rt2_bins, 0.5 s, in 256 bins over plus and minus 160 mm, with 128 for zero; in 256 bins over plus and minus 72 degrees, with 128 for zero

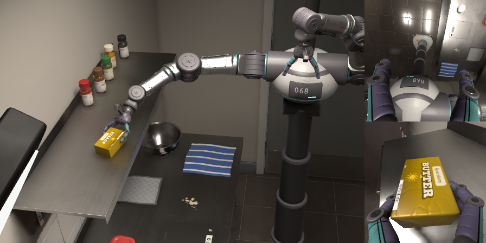R 379 -624 1402, 87 -27 -42, -30 -96 0, 56, tips 0 -35 96, 8 32 97, -8 32 97. L 275 -29 1620, 0 0 -100, 0 -100 0, 83, tips 0 50 96, 8 -49 97, -8 -49 97. Camera 1576 -102 2353, -80 -19 -58, -19 98 -5

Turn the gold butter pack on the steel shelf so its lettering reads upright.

0 131 127 122 128 127 134 74 128 116 128 128 139 129 128 140 129 128 128 128 128 128 128 0 128 128 128 128 128 128 128 128 128
